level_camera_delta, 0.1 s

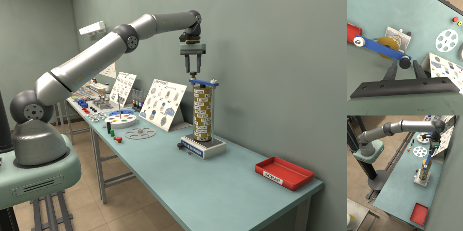R 89 114 1104, 0 100 0, -88 0 48, 44. Base. Camera 500, -1 29 96, 100 3 0

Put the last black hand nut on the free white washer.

R475476481500500500500
